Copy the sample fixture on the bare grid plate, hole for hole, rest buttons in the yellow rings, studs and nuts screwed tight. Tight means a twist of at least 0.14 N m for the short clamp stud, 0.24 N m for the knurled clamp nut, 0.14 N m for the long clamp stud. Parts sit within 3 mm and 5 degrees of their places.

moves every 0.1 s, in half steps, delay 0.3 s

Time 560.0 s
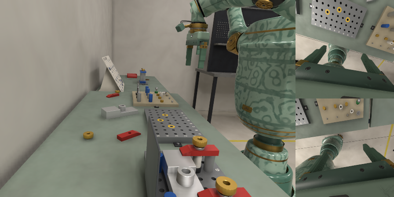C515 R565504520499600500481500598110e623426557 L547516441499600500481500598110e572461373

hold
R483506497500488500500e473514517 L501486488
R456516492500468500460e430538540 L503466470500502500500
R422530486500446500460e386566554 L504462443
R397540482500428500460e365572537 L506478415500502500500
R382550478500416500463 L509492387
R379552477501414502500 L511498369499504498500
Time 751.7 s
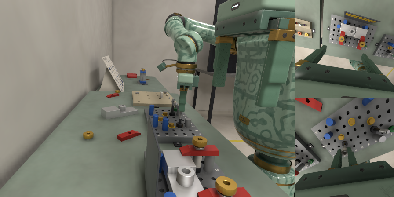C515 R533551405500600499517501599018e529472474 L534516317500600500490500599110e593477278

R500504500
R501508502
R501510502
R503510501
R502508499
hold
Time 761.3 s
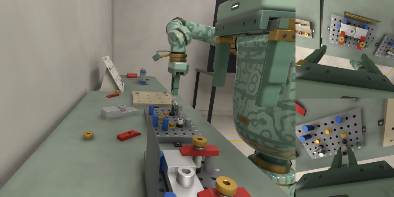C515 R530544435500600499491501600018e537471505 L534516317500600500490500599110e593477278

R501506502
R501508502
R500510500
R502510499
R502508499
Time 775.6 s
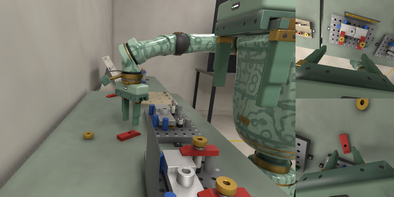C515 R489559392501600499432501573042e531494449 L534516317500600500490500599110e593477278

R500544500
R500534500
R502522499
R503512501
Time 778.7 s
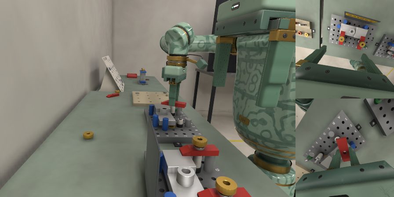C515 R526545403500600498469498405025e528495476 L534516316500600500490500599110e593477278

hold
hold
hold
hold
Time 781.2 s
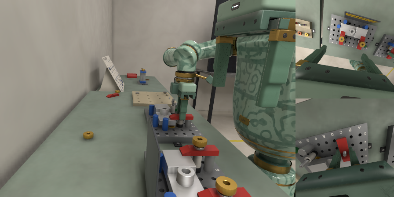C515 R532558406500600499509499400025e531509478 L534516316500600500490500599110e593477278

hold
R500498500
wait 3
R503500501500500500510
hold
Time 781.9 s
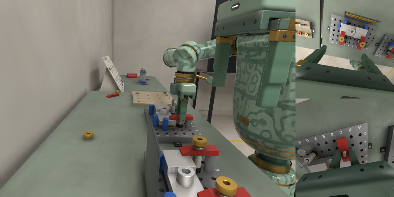C515 R532559406500600499509499400025e531509478 L534516316500600500490500599110e593477278

hold
R500498500
R500488500
R498462501500504500500
R493444512500516500500
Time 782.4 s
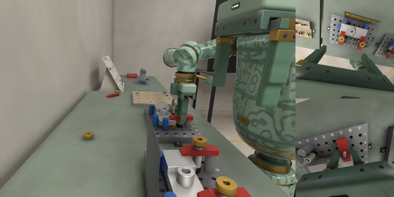C515 R533559406500600499509499400035e531509478 L534516316500600500490500599110e593477278

R476446538500534500500
R457462564500550500507
R442482583500560500500
R434498595500566500500
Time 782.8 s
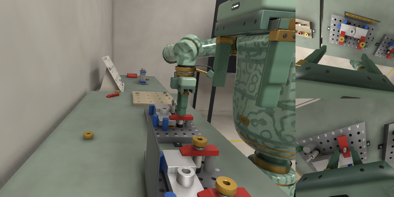C515 R532552407500600499504499400035e529503479 L534516316500600500490500599110e593477278

R431506601500570500500
R427506607500574500500
R426506610502576499500e531498571
R427506607502574499500
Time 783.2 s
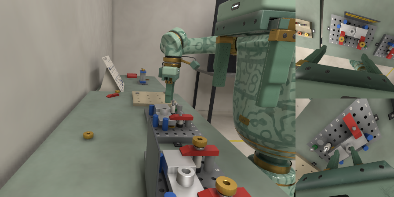C515 R521547423499600498464498407035e531497494 L534516317500600500490500599110e593477278

R425506608500574500500
R425504608501574502500
R427504607501574502500
R427506607500576500500
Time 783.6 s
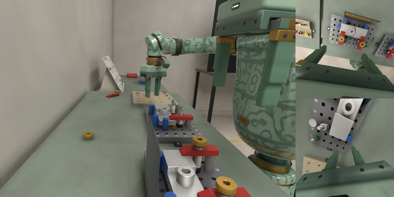C515 R505549445500600498421499439042e538496510 L534516317500600500490500599110e593477278

R427506607502574499500
R426504606503574501500
R430504599501570502500
R437508592501564502500
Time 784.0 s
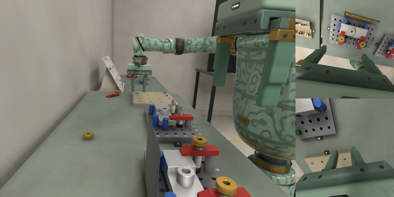C515 R489550468499600498401499489042e543495517 L534516317500600500490500599110e593477278

R446520578501558502500
R458532557503546501500
R477540531503530501500
R491536509501516502500
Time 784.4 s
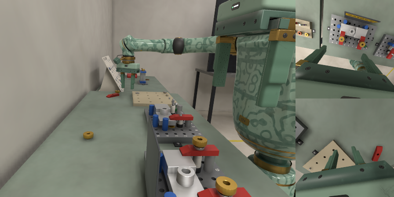C515 R474551489500600498408500540042e542495516 L534516317500600500490500599110e593477278

R499520498
hold
hold
hold
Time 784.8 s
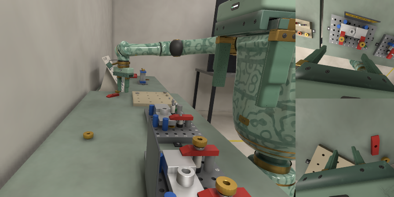C515 R469559498500600499421501562042e539498512 L534516317500600500490500599110e593477278

R500500500
R502500499
R501500497
hold
hold
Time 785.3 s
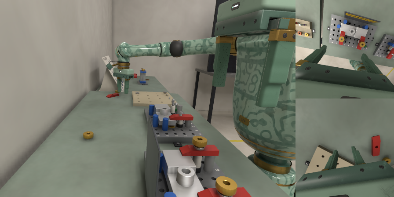C515 R469559497499600499421500562042e540498512 L534516317500600500490500599110e593477278

hold
B501499500
B504493500
B509484499
B515476499
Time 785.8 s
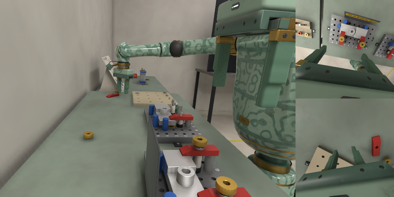C515 R468560497499600499421500562042e540498512 L534516317500600500490500599110e593477278

B519470498
B521466498
B521465499
B520467499
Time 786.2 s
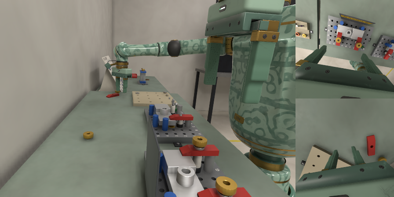C515 R465559503499600499421500562042e536498518 L530516322500600500490500599110e589477284

B517472498
B513479499
B508488500
hold
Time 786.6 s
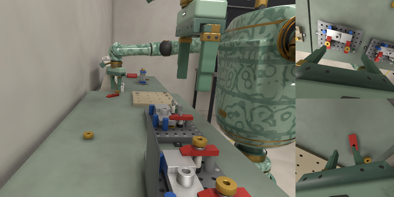C515 R455560517499600499422500562042e526498531 L519516336500600500490500600110e578477297

hold
hold
hold
hold
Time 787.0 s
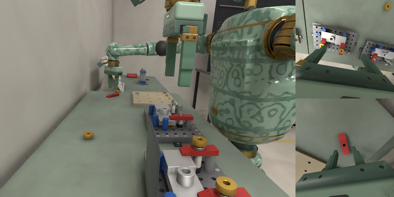C515 R451560523499600498422500562042e522498537 L515516342500600500490500600110e574477302

hold
hold
R498518496502500499500
R495538494504498498500
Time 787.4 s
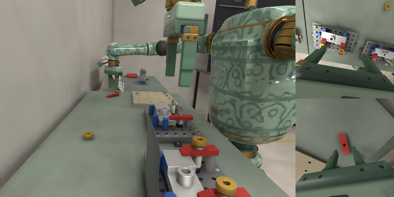C515 R451560522499600499422500562042e522498537 L515516341500600500490500600110e574477302

R497546493
R499540498
R503532501
R503524501
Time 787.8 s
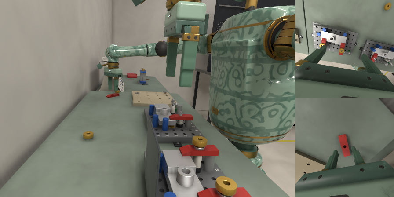C515 R450564522500600500421500562042e521500535 L515516341500600500490500600110e574477302

hold
hold
R500498500
R500498500500500500460
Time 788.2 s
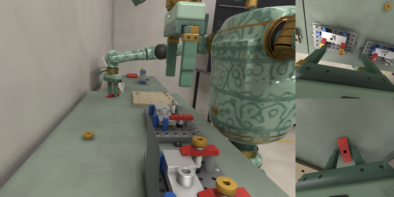C515 R450571521500600500421500562042e521504533 L515516341500600500490500600110e574477302

R500500500500500500460
R500498500500500500469
hold
hold
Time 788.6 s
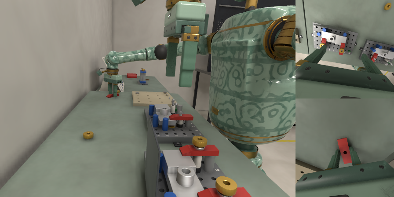C515 R450571521500600500421500562025e521504532 L515516341500600500490500600110e574477302

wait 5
R501498502
hold
hold
hold
R504470498500502500500
R511444490500506500500
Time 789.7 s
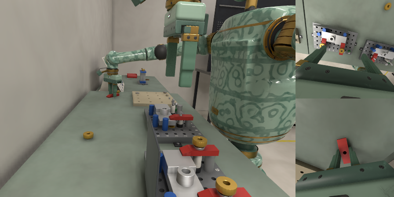C515 R450571521500600500421500562025e520504532 L515516341500600500490500600110e574477302

R529438468500512500500
R550448446500516500500
R567462426500520500500
R577470415497522499500e519474531
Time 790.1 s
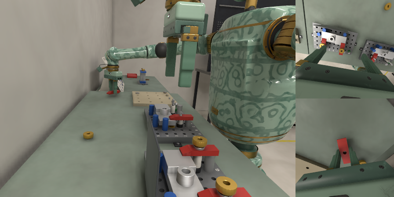C515 R452564520500600500423499564025e521501535 L515516341500600500490500600110e574477302

R584476407497524499500e511474519
R587474404499524498500
R590474400499524498500
R590474400499524498500
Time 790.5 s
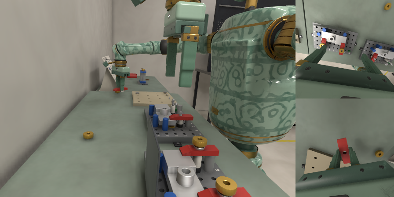C515 R465557505499600501433499574025e526496543 L515516341500600500490500600110e574477302

R590474400497526499500
R590474400497526499500
R590474400499524498500
R591474402500524500500
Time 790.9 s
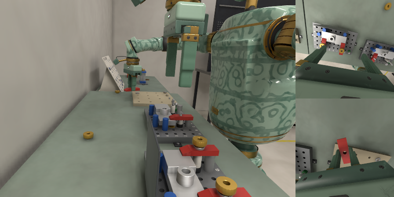C515 R484552484499600501447499585025e526491543 L515516341500600500490500600110e574477302

R591474402500524500500
R591474402499524498500
R587474404499524498500
R586476406497524499500
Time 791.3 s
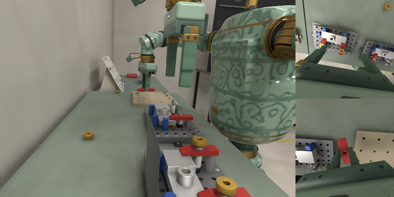C515 R502547464499600501464499593025e520485535 L515516341500600500490500600110e574477302

R577484415498520501500
R566492429500518500500
R546508452499514498500
R528522471497510499500
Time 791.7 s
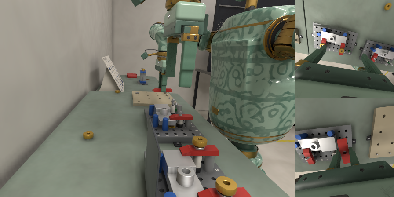C515 R520543444500600500480500598025e514477517 L515516341500600500490500600110e574477302

R514520487
hold
hold
hold
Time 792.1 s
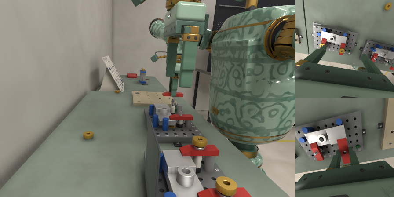C515 R528545435500600500489500599025e511474503 L515516341500600500490500600110e574477302

R503498501500502500500
R506500504
R511500504499502498500
R508504503
R503508501
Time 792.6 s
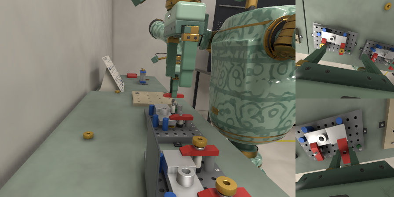C515 R529546435500600500490500599025e511475503 L515516341500600500490500600110e574477302

R501510502
R502508499
R502508499
R502508499
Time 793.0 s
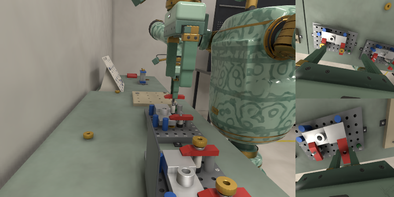C515 R530547436501600500490500600025e511476503 L515516341500600500490500600110e574477302

R501508502
R501508502
R503508501
R502508499
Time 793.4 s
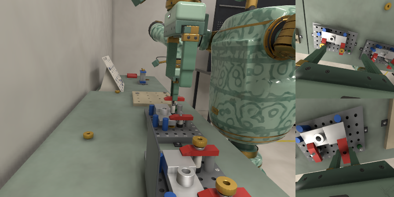C515 R530550435501600500490500600025e511477503 L515516341500600500490500600110e574477302

R502508499
R503510501
R503510501
R503508501
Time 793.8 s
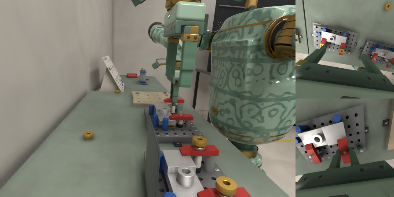C515 R530552435501600500490500600025e511478503 L515516341500600500490500600110e574477302

R503508501e498516501
R503508501
hold
hold
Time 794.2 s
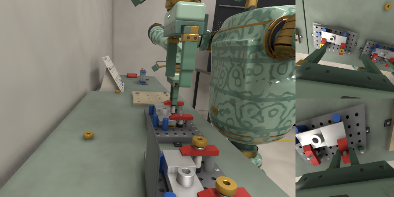C515 R530554435501600500490500600025e510480502 L515516341500600500490500600110e574477302

R502498499
hold
hold
hold
hold
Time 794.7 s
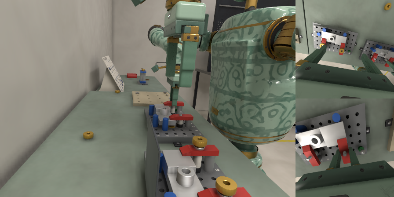C515 R530555435501600500490500600025e510482503 L515516341500600500490500600110e574477302

R501500502500500500510
hold
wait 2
R500484500
R500456500
